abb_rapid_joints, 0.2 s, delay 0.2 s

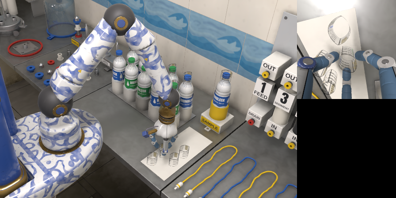R joints 16 36 -20 122 27 27 -105, 373 -212 47, -1 1 -100, 67 74 0, 34, tips 0 -25 147, 24 13 147, -21 12 147. Torso joints 582. Base. Camera -342 -814 1027, 56 55 -62, 72 -69 4
MoveAbsJ [16.4,36.3,-20.3,122.0,26.9,26.7,-105.2], vmax, fine, tool0;
g_MoveTo 34.4;
Set_thumb [0.0,-24.6,147.2];
Set_index [23.6,13.3,146.9];
Set_middle [-20.6,12.4,147.0];
Set_torso [581.6];
Set_base [0.0,0.0,0.0];

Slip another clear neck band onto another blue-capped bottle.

MoveAbsJ [7.8,26.8,-26.7,120.9,19.4,37.2,-95.6], vmax, fine, tool0;
g_MoveTo 19.1;
Set_thumb [0.0,-23.2,146.4];
Set_index [20.2,11.5,145.7];
Set_middle [-18.1,10.2,145.6];
Set_base [0.0,-0.2,0.0];
